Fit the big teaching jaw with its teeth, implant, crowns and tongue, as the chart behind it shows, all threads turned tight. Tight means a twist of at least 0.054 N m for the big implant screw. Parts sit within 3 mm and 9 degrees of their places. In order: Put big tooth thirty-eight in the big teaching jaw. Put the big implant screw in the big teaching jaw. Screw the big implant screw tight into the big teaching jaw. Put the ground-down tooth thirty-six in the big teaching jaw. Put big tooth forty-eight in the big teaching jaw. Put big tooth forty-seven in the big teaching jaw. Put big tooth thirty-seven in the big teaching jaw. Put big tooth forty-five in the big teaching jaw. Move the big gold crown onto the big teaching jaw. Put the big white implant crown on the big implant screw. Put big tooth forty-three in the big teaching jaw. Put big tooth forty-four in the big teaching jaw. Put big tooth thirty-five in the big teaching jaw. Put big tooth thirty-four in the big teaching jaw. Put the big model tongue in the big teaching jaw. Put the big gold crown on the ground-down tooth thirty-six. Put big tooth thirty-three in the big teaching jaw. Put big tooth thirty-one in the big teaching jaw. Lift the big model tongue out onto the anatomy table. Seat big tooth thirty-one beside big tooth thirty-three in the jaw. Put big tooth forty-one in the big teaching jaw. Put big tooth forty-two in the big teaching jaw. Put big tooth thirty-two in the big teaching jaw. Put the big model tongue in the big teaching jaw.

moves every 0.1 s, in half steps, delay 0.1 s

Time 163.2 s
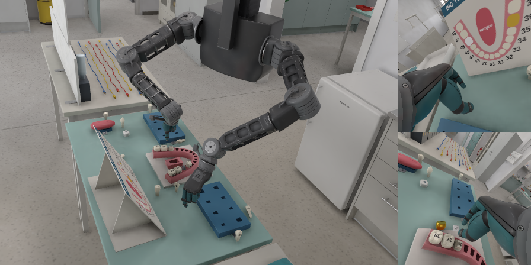C533 R485744607501600500499500600003t515534624i516560626m507544574r490540566e435670646 L512746506499600501558500581027t515482624i515424625m506457574r490460566e601644526

Rt500505500i501494500
R500500500500500500500t500505500i501494500
Rt499491500i499506500
Rt499478500i498523500
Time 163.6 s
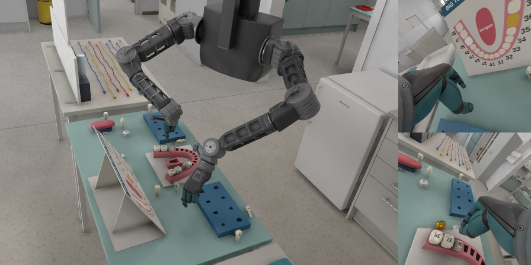C533 R485744607501600500499500600000t515538625i517554626m507544575r490540566e435671646 L512746506499600501558500581027t515482624i515424625m506457574r490460566e602644526

Rt500479500
Ri499515499
hold
hold
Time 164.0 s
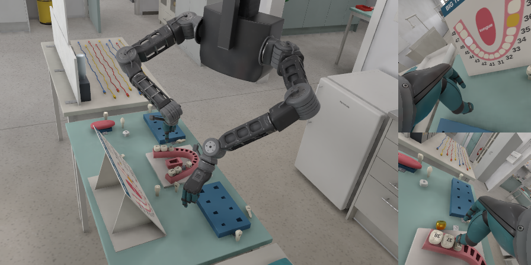C533 R485744607501600500499500600027t515518625i515576625m507544575r490540566e435671646 L513746506499600501558500582027t515482624i515424625m506457574r490460566e602644526

hold
hold
R500498500
R500490500e496488496
R500482500e494478492
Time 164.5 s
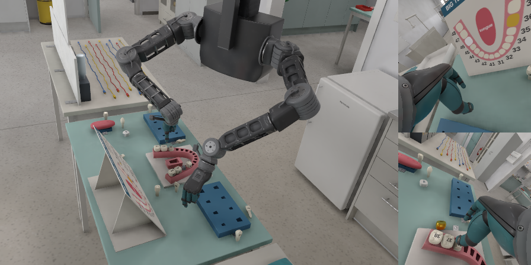C533 R486744607501600500499500600028t515517625i515577625m507544575r490540566e435670646 L513746506499600501558500582027t515482624i515424625m506457574r490460566e602644526

R500476500e491472491
R500474500e492474493
R500474500e493478495
R498480501e494482496
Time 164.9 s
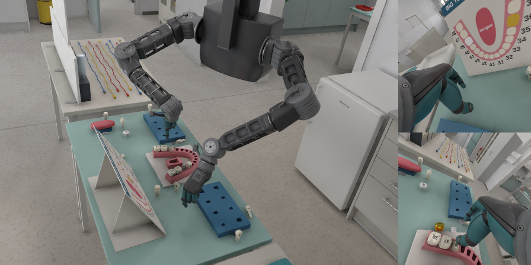C533 R486738607501600500499500600028t515517625i515577625m507544575r490540566e433664644 L513746506499600501558500582027t515482624i515424625m506457574r490460566e601644526

Re496488497
R500498500
hold
hold
R496502502500506496500t500496500i500504500
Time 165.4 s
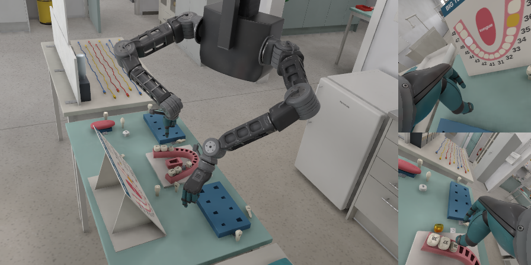C533 R485737607501600500499500600028t515517625i515577625m507544575r490540566e433663644 L513746506499600501558500582027t515482624i515424625m506457574r490460566e601644526

R492506506498514487500
R481510512497526477500
R475516517495536467500
R469520522488548459500
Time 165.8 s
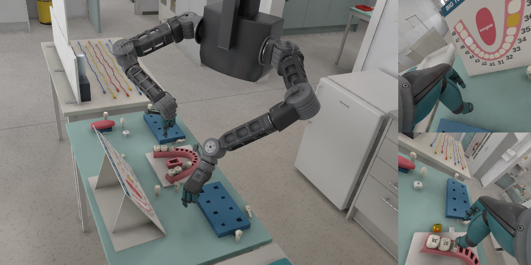C533 R484738608510600499510501600033t515514625i515580625m507544575r490540566e430663650 L513746506499600501558500581027t515482624i515424625m506457574r490460566e601644527

R464524527486554454500
R463524530481554454500
R467524528476554456500
R470526529470556459500
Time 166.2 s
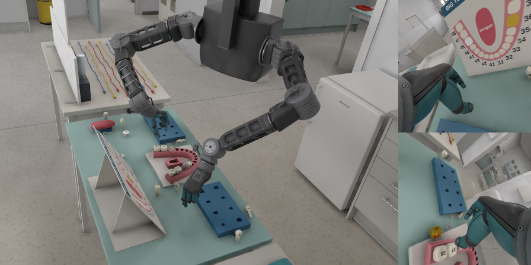C533 R478742612537591480545501589034t515513625i515580625m507544575r490540566e425665675 L512746506499600501558500581027t515482624i515424625m506457574r490460566e602644526

R471526531467556461500
R474524529468550467500
R478520522470544475500
R485516514478532482500
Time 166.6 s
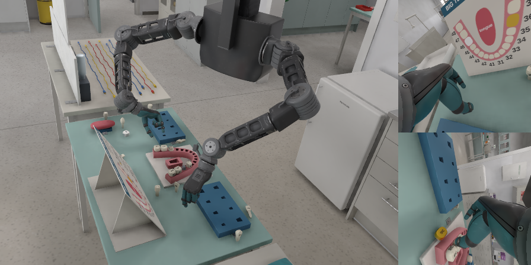C533 R471747617544568442579500561034t515513625i515580625m507544575r490540566e427662702 L512746507499600501558500581027t515482624i515424625m506457574r490460566e602644526

R489510510486520489500
R496504504
R499502503497502499500
hold
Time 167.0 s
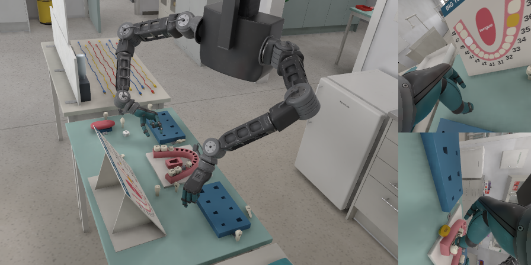C533 R469749618541560431586500550034t515513625i515580625m507544575r490540566e428662706 L513746506499600501558500582027t515482624i515424625m506457574r490460566e601644526

hold
hold
R502500499e494492492
Re488484486
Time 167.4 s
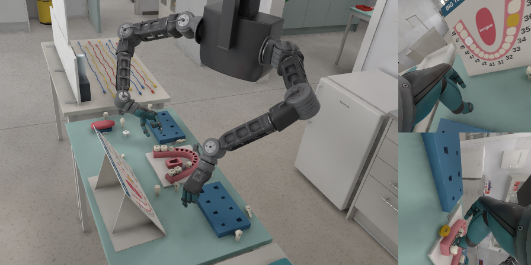C533 R469749618540559431586500550034t515513625i515580625m507544575r490540566e428662706 L513746506499600501558500582027t515482624i515424625m506457574r490460566e601644526

Re487480484
Re489482483
Re489480483
Re489482483
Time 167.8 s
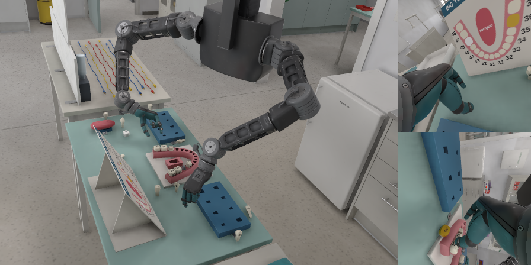C533 R469749618540560431586500550034t515513625i515580625m507544575r490540566e425657702 L513746506499600501558500582027t515482624i515424625m506457574r490460566e601644526

Re489480483
Re490480480
Re490480480
Re490480476
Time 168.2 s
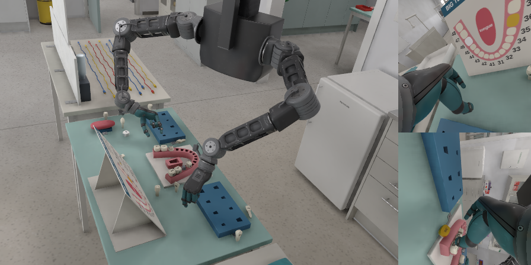C533 R469749618540560431586500550034t515513625i515580625m507544575r490540566e423654699 L513746506499600501558500582027t515482624i515424625m506457574r490460566e602644526

Re491480478
R498498501500504500500t500501500i500499500
R496498504503512501500
R494498510508524503500
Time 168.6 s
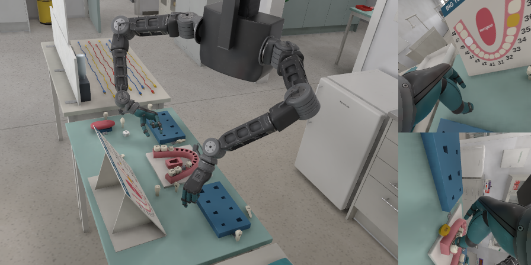C533 R469749618538560429588500547033t515514625i515580625m507544575r490540566e422650697 L512746506499600501558500582027t515482624i515424625m506457574r490460566e601644526

R487498513513538503500e512490555
R479496517517554503500
R475494522522570504500
R472494521525580501500
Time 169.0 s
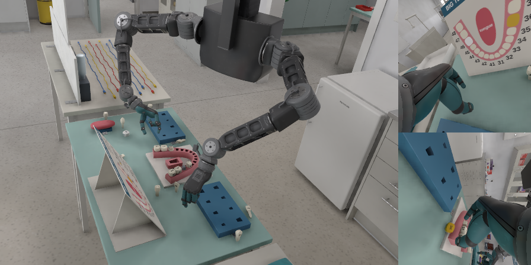C533 R465749621514568428598499518033t515514625i515580625m507544575r490540566e424648706 L513746506499600501558500581027t515482624i515424625m506457574r490460566e602644526

R471494519526580498500
R469494518524576495500
R468494516522576491500
R470496515519572488500
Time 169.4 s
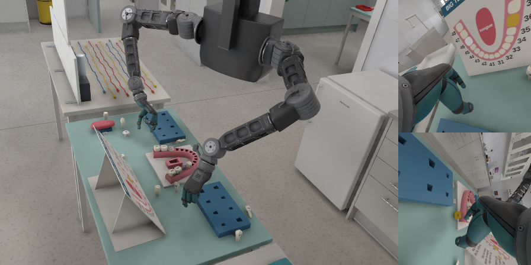C533 R457748626478581445592498461033t515514625i515580625m507544575r490540566e429644719 L513746506499600501558500582027t515482624i515424625m506457574r490460566e602644526

R472494512516564487500
R472494512514558488500
R471494513513560487500
R467496514513568482500
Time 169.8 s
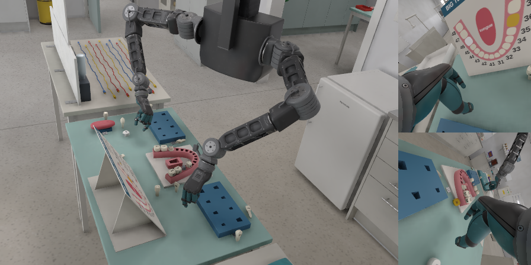C533 R449747630465590473559498419033t515514625i515580625m507544575r490540566e432642724 L513746506499600501558500582027t515482624i515424625m506457574r490460566e602644526

R465496515512574478500
R462496517509576478500
R460496518504576478500
R460496518500574478500
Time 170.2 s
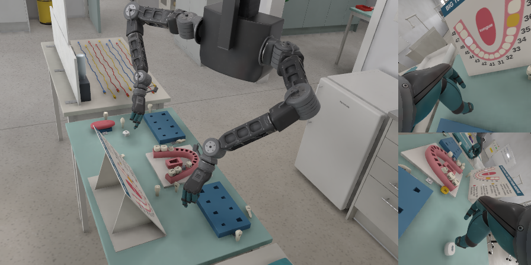C533 R443747634471596495515499401033t515514625i515580625m507544575r490540566e433641726 L513746506499600501558500582027t515482624i515424625m506457574r490460566e602644526

R460496518497574477500
R461496520495576476500
R461496520494574479500
R463498521491568482500
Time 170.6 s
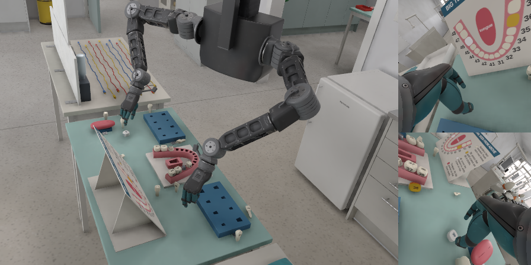C533 R434746639491600504454499411033t515514625i515580625m507544575r490540566e434640727 L513746506499600501558500581027t515482624i515424625m506457574r490460566e602644526

R471498517490556485500
R481500512493538490500
R489500505497520495500
R496500502
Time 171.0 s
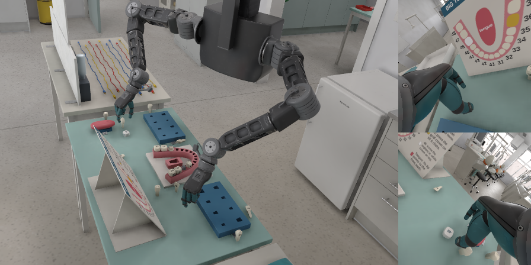C533 R430746641500600500430500428033t515514625i515580625m507544575r490540566e435639728 L513746506499600501558500582027t515482624i515424625m506457574r490460566e602644526

hold
hold
R500500500
R500504500
R501512497
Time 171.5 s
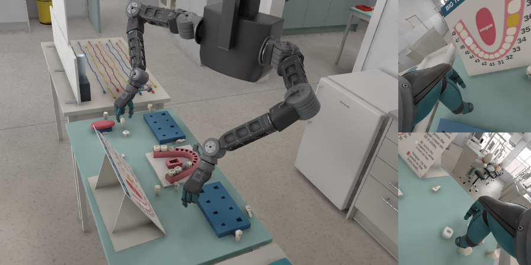C533 R429746641500600500429500429033t515514625i515580625m507544575r490540566e435639728 L513746506499600501558500582027t515482624i515424625m506457574r490460566e602644526

R506524495
R508542489498500501500
R508554489t500502500i501498500
R509554491t500506499i501494499m500500498r500500499
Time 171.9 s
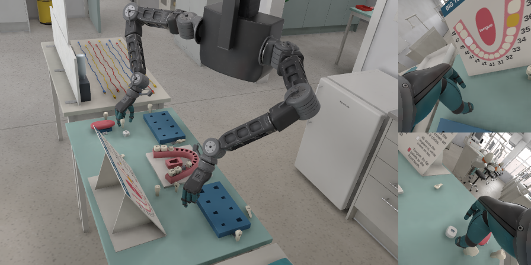C533 R430753640500600500429500429033t515514625i515580625m507544575r490540566e432642724 L513746506499600501558500582027t515482624i515424625m506457574r490460566e602644526

R508550494t500501500i500499500m499500500r499500500
R504546496t500505500i500495500m500500499r500500499
R501538497t500501500i500499500m500500501r500500501
R500526500t500506499i500494499m500500499r500500499
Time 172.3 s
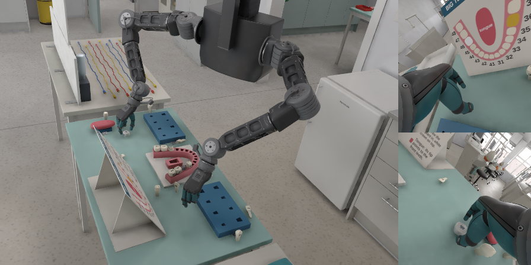C533 R432764639500600499429500429025t515519624i515574625m506544574r490540565e427649714 L513746506499600501558500582027t515482624i515424625m506457574r490460566e602644526

R499514503t500499500i500501500m500500501r500500501
R498504501i500502501
Rm500500501
Rt500504500i500496500
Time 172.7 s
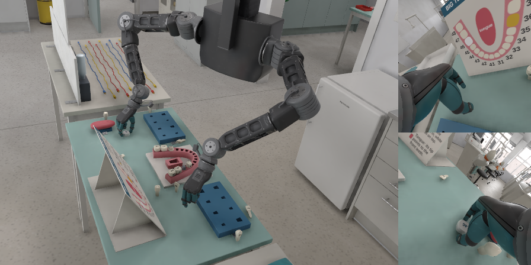C533 R432766639500600500429500429025t515519624i515575625m506544574r490540566e427649713 L513746506499600501558500581027t515482624i515424625m506457574r490460566e602644526

Rt500505500
Rt500505500i500495500
Rt500504500i500496500
Rt500504500i500496500
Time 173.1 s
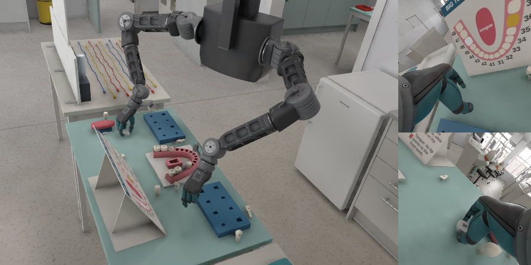C533 R432766639500600499429500429018t515524624i515570625m506544575r490540566e427649713 L513746506499600501558500582027t515482624i515424625m506457574r490460566e602644526

Rt500504500i500495500
Rt500501500i500495500
Rt500503499i500497499m500500499
Rt501508498i501493498m500500497r500500498
Rt501512497i501490497r500500497
Rm500500497
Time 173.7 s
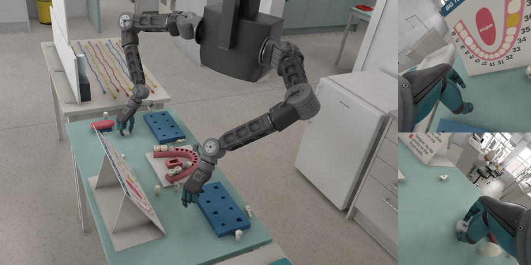C533 R432766639500600499429500429014t515526624i515567625m506544573r490540565e427649713 L513746506499600501558500582027t515482624i515424625m506457574r490460566e602644526

Rt500511497i501489497m500500497r500500497
Rm500500497r500500497
Rm500500497
Rm500500497r500500497
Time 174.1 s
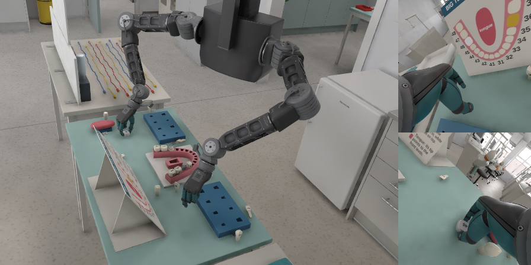C533 R432766639500600500429500429014t515527624i515567625m507544569r490540561e427649713 L513746506499600501558500582027t515482624i515424625m506457574r490460566e602644526

hold
R500488500t501511498m500500497r500501497
R500474500
R500450500m500500497r500501498
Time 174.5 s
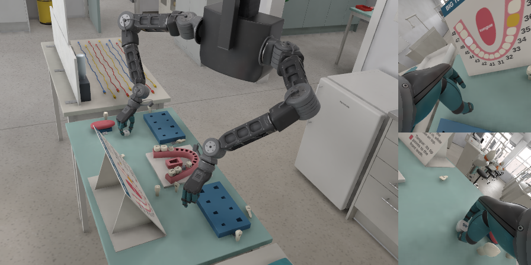C533 R432764639500600499429500429014t515527624i515567625m507544565r490541558e427649713 L513746506499600501558500582027t515482624i515424625m506457574r490460566e602644526

R502428499
R512420487500492500500
R527424473500484500500m500501499r500501499
R551446450500472500500
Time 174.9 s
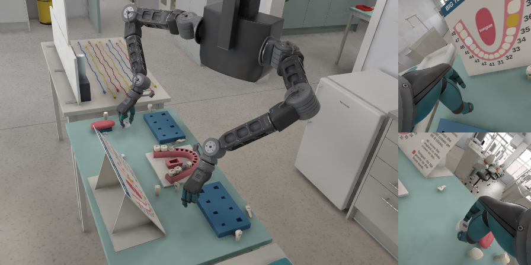C533 R434748636500600499434499425014t515527624i515567625m507544563r490542556e431642723 L512746506499600501558500581027t515482624i515424625m506457574r490460566e602644526

R570468431500460500500
R588486413500450500500
R595496405500444500500
R599500403500442500500e463532400
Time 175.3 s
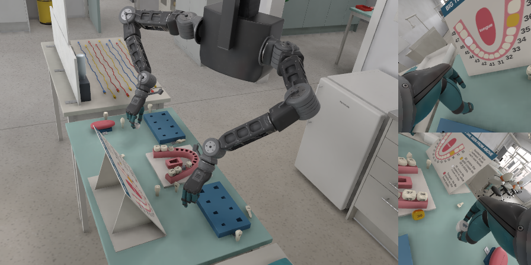C533 R452743619500600500463500407014t515527624i515567625m507545563r490542556e426647712 L513746506499600501558500582027t515482624i515424625m506457574r490460566e602644526

R599500403499442498500e467526387
R595498405499444498500e475522383
R591500409500446500500e483518378
R593500408500446500500e492508365
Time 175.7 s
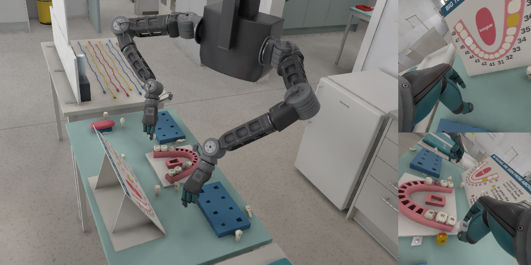C533 R472743600500600500503500400014t515527624i515567625m507545563r490542556e421652687 L513746506499600501558500582027t515482624i515424625m506457574r490460566e601644526

R597498404499444498500e502496353
R599498403499444498500e518484341
R597500404500444500500
R590504412500446500500
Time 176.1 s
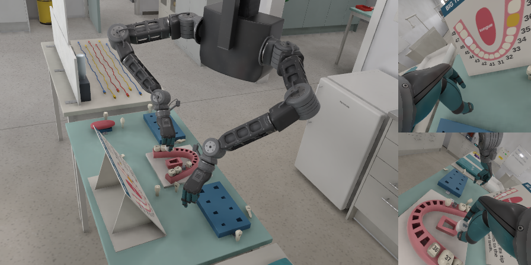C533 R493743580500600500543500410014t515527624i515567625m507545563r490542556e424649654 L512746506499600501558500582027t515482624i515424625m506457574r490460566e601644526

R581510421499452498500
R559516443499466498500
R537522463500480500500
R516524483500490500500
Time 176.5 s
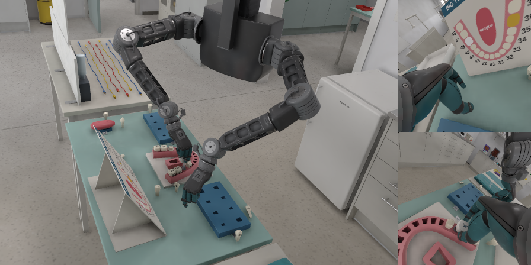C533 R506746567501600500565499424014t515527624i515567625m507545563r490542556e434643634 L513746506499600501558500582027t515482624i515424625m506457574r490460566e601644526

R506520495
hold
hold
hold
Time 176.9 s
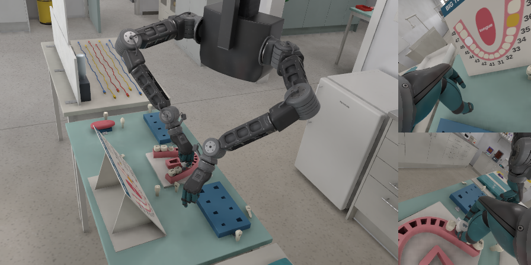C533 R508749566501600499567499426014t515527624i515567625m507545563r490542556e437644629 L513746506499600501558500581027t515482624i515424625m506457574r490460566e601644526

hold
R500504500
R498508501
R498510501
R498510501
